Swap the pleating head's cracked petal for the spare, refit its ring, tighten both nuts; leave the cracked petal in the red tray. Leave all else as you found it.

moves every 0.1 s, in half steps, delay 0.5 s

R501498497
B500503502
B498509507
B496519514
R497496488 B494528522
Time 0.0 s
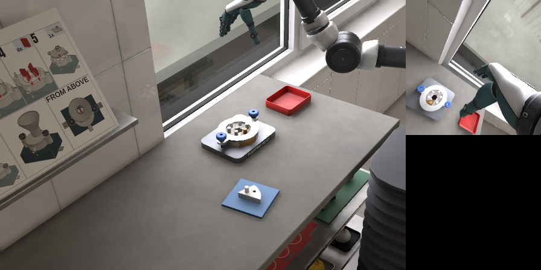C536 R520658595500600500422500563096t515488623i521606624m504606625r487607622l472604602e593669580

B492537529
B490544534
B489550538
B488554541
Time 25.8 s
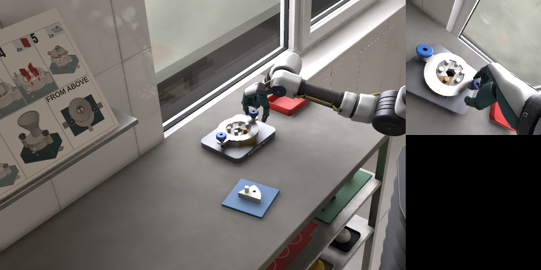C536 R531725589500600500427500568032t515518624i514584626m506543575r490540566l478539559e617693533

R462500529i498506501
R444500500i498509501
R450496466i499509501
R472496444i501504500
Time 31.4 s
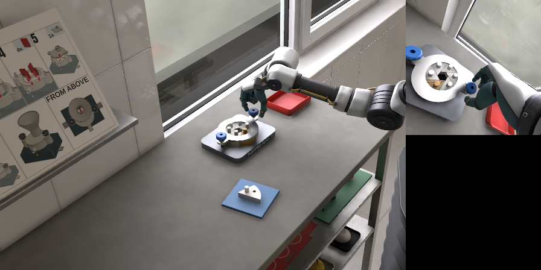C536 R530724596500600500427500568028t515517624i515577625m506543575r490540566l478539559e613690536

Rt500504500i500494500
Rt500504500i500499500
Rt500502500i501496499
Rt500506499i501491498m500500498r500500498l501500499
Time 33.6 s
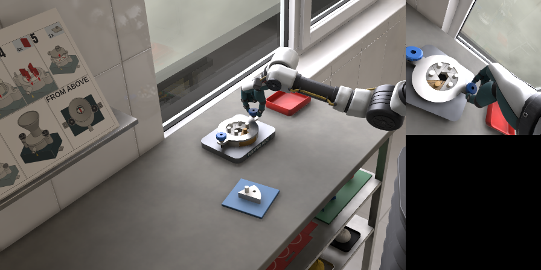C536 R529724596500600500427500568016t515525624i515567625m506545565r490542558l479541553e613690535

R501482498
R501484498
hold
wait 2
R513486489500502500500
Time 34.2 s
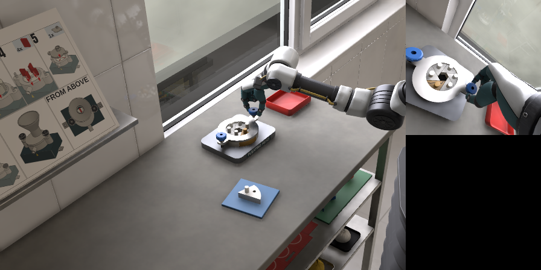C536 R530723596500600500427500568016t515525624i515567625m506545565r490542558l479541553e613690536

R528480479500504500500
R551484465500506500500
R569496450500508500500
R584508440500508500500t501507499i501493499m500500501
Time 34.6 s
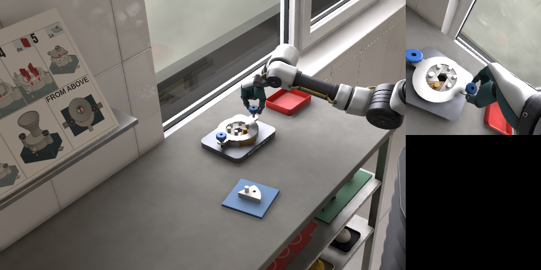C536 R530721596500600500427500568016t515525624i515567625m506545565r490542558l479541553e613689536

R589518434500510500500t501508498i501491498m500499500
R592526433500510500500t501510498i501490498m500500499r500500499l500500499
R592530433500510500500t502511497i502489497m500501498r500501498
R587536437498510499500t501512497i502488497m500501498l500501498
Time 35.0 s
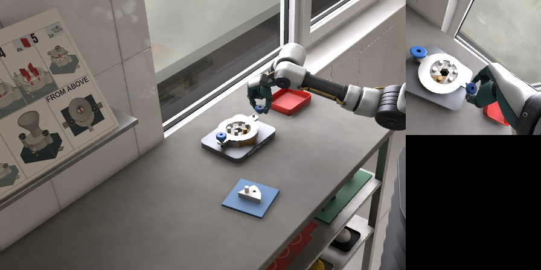C536 R536719592500600500429500570016t515525624i515567625m506545565r490542558l479541553e619691537

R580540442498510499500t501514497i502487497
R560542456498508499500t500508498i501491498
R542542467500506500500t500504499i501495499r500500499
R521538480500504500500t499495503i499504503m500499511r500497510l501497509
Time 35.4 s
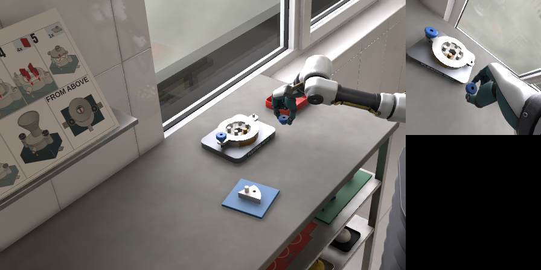C536 R554723579500600501434499575015t515525624i515566625m507544565r490542558l478541553e641695536

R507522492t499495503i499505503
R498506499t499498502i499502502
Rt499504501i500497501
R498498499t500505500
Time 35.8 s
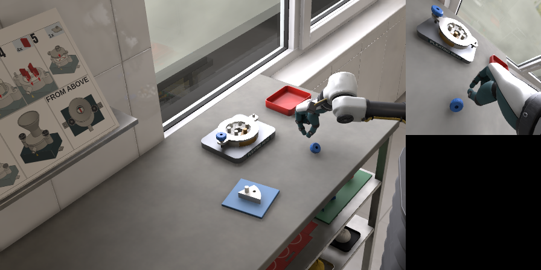C536 R568731569500600500439500579000t516538621i517554622m507545563r490543556l478542551e660694532

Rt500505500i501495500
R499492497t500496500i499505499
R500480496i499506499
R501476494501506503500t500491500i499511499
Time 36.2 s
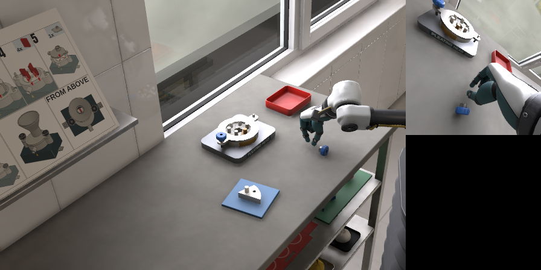C536 R570736568500600501440499580001t515534624i516557625m507544574r490540566l479539560e663696528

R506480494501518510500t500482500i499519500
R508488491500530516500
R509492489501534519500
R510494487501536519500
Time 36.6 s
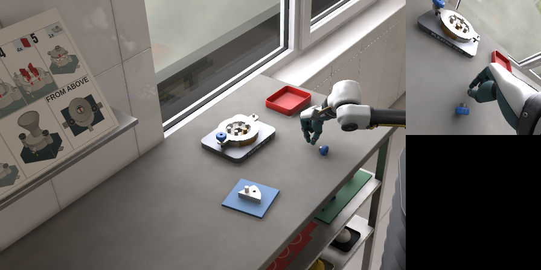C536 R570735568500600500440499580000t515536624i516555626m507544574r490540566l479539560e663696528

R510496487501536519500
R510496487501536519500
R510496487501536519500
R510496487501536519500
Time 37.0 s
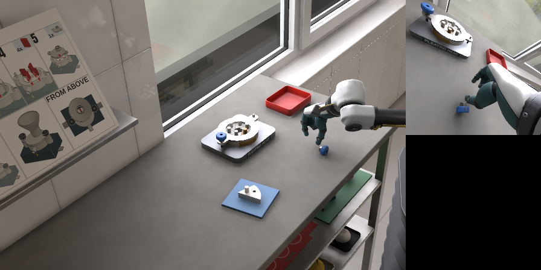C536 R571732567492600501451495587025t515519625i515574625m507544574r490540566l479539560e665695527

R508496486501536519500
R508496486502536517500
R509496484502536517500
R509498484501536519500
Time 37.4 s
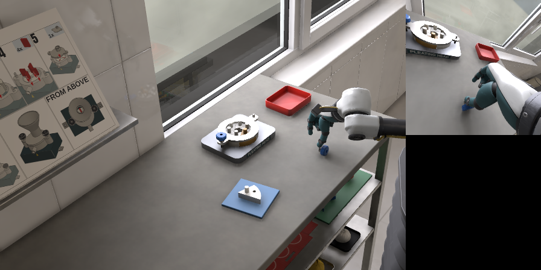C536 R573731565480598505475490596028t515517624i515576625m507544574r490540566l479539560e666699519

R508498486502534520500
R510496487502534520500
R510496487501536519500
R508496486501536519500
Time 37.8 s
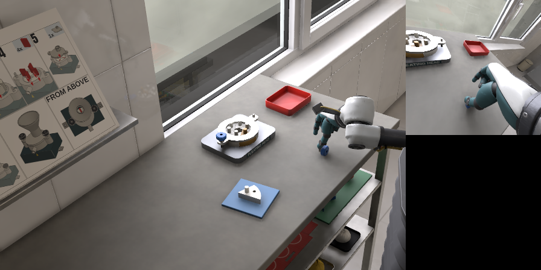C536 R575730563469594512501488599028t515517624i515576625m507544574r490540566l479539560e665703509

R506496485501536519500
R506496485501536519500
R508496486501536519500
R507498488502532517500
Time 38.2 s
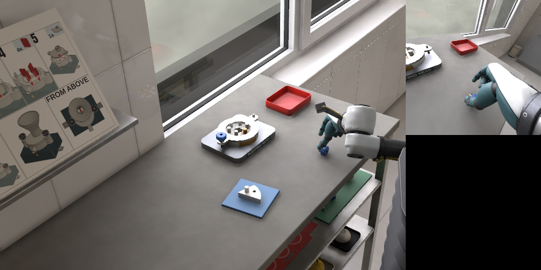C536 R577730561461589521526489596028t515517624i515576625m507544574r490540566l479539560e663705499

R506498490501526514500
R503498490500520512500
R501496494500514507500
hold
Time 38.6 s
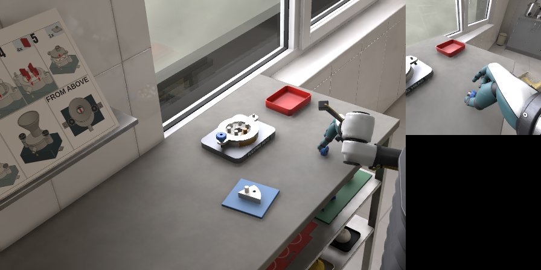C536 R578729559456584532551494586028t515517624i515576625m507544574r490540566l479539560e659707491

hold
R499498497500500500500
hold
hold
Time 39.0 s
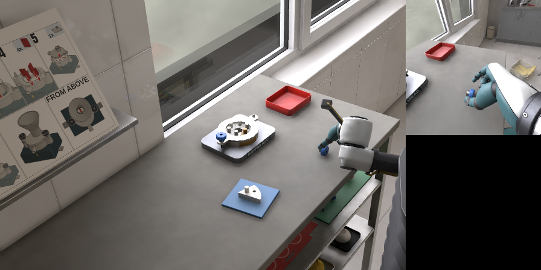C536 R580729557454579540565499576028t515517624i515576625m507544574r490540566l479539560e656708486

hold
hold
R496500500
hold
hold
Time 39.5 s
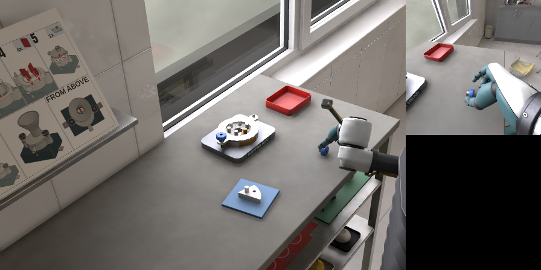C536 R580729557454579541567500575028t515517624i515576625m507544574r490540566l479539560e656708485

hold
R498508499
R498520499
R498526499
R499526497
R499524497
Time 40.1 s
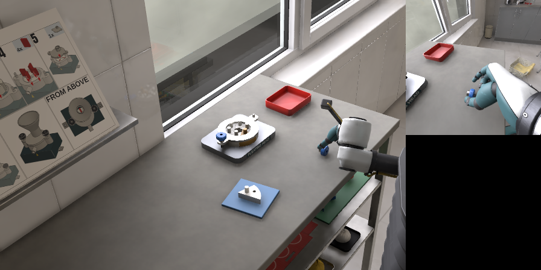C536 R579729557454579541567500575028t515517624i515576625m507544574r490540566l479539560e655708485

R499522497
R498514499
hold
hold
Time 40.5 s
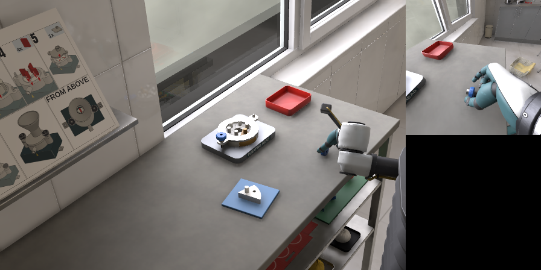C536 R579733557454579541567500575028t515517624i515576625m507544574r490540566l479539560e656708485

Rt500506500i500495500
hold
Rt500506500i500495500
Rt500505500i500495500
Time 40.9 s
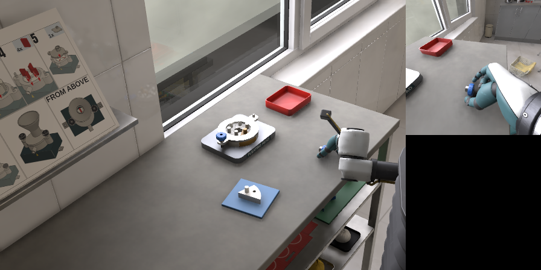C536 R580738557454579541567500575028t515517624i515576625m507544574r490540566l479539560e656708485

Rt500504500i500495500
Rt500504500i500495500
Rt500505500i500498500
Rt501506499i501494499r500500499l500500499
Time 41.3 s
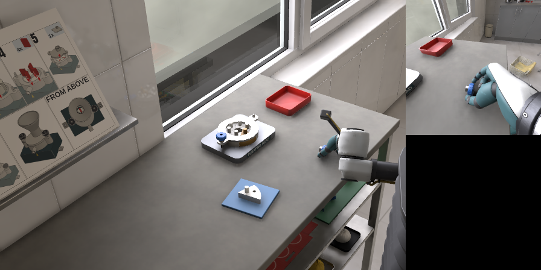C536 R580738557454579541567500575021t515522624i515572625m507544574r490540566l479539560e656708485

Rt501511497i502488497m500500497r500500497l500500497
Rt501516495i502482495l501500497
Rm500500497r500500497
Rt501518495i502482495m500500497r500500497l501501497
Rm500500497
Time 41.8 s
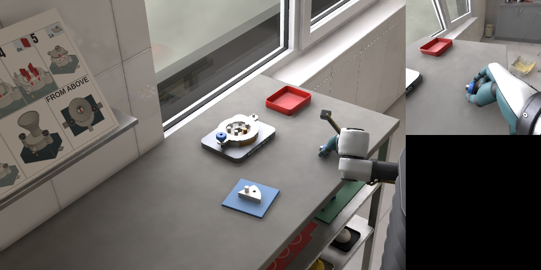C536 R580738557454579541567500575015t515526625i515568626m507544574r490540566l479539560e656708485

Rm500500497r500500497l500500498
Rm500500497r500500497l500500498
hold
R497492498m500500497r500501497l500501498
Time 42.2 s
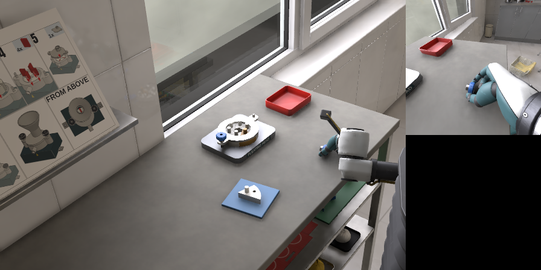C536 R580738557454579541567500575013t515527624i515566625m507544571r490540563l479539557e656708485

R497482498
R496476500500498496500m500500497l500501498
R495480501501492487500
R493486505501484478500m500501498r500502499l500501499
R490492506500478472500
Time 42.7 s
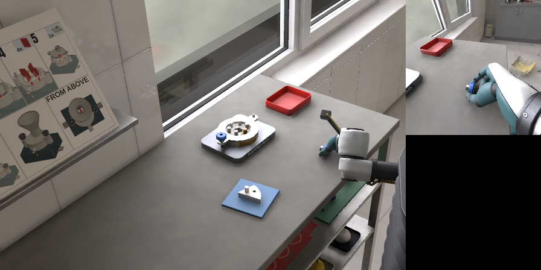C536 R580738557454579541567500575013t515527624i515566626m507544567r490540559l479540553e656708485

R489494507502476469500
R489496507503476467500
R490496506503478467500
R488496505501478466500
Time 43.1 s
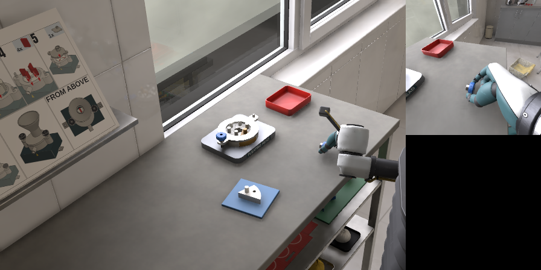C536 R579734557456580540565497576013t515527624i515566626m507544563r490541557l478541551e655708485

R488496505500476468500
R487496506502476469500
R489496507502476469500
R487496506503476467500
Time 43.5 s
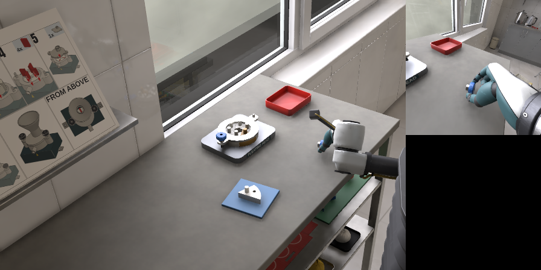C536 R578734559468588535550484585014t515527624i515566626m507545562r490542556l478542551e653708488

R488498505501476466500
R488498505503476467500
R488496505502476469500
R490498506502476469500
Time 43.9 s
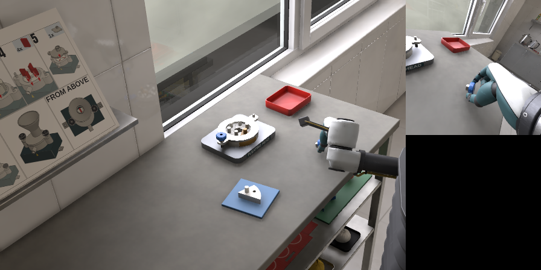C536 R576734560483593532532475591014t515527624i515566626m507545562r490542556l478542551e650709490

R490498506500476468500
R488498505503476467500
R489498503503476467500
R489498503503476467500
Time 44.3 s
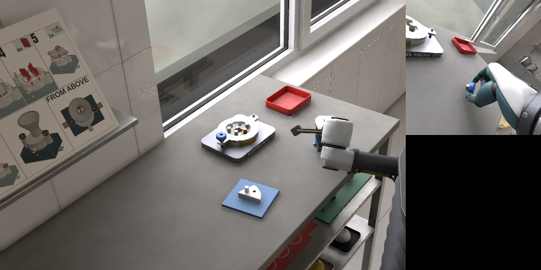C536 R575734561499595532510469594014t515527624i515566626m507545562r490542556l478542551e646709492

R489498503500476468500
R488498505500476468500
R489500503502476469500
R489500503502476469500
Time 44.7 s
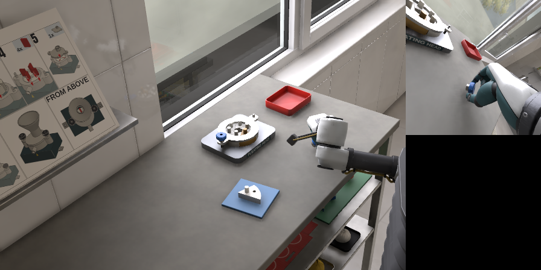C536 R573734563515593534487468594014t515527624i515566626m507545562r490542556l478542551e643709493

R491500504502476469500
R491498504503476467500
R491498504503476467500
R489498503502476469500
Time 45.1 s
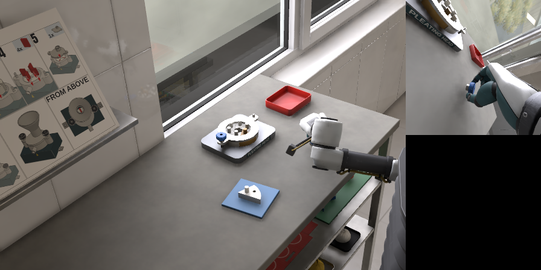C536 R572734564529588538464473589014t515527624i515566626m507545562r490542556l478542551e640709494

R492500502500476468500
R492502502500476468500
R495504501502480473500
R496506500502488485500
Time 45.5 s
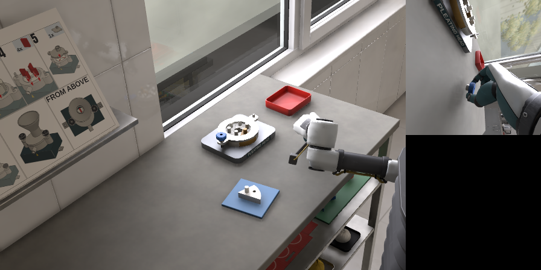C536 R571734566541579545445482581014t515527624i515566626m507545562r490542556l478542551e638709494

R498510499501494494500
R498510499
R500508500
hold
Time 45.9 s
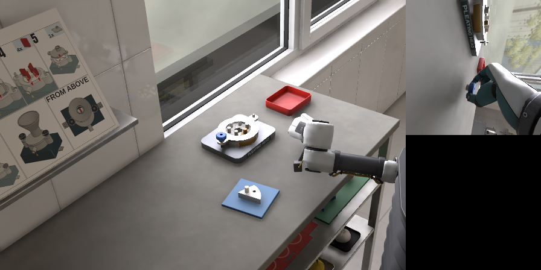C536 R569734567549569554430495571014t515527624i515566626m507545562r490542556l478542551e635709494

hold
R499498497
hold
hold
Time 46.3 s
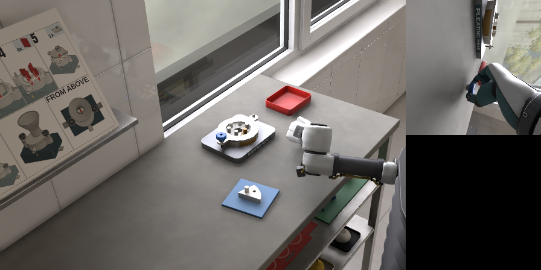C536 R569736567551564557425500566014t515527624i515566626m507545562r490542556l478542551e635709494

hold
hold
R501496498
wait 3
R499498497
R499502497
R499504497
R501504498
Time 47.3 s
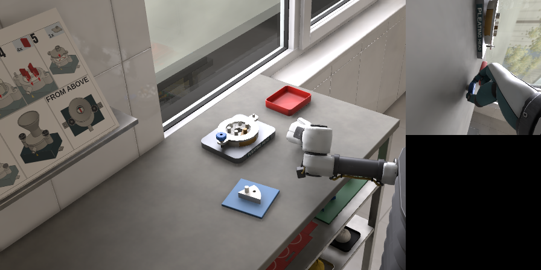C536 R569737567551564557425500567014t515527624i515566626m507545562r490542556l478542551e635709494

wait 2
Rt501513497i502486496
Rt501504499i501495499
Rt500499500i500501500
Rt500497500i500503500
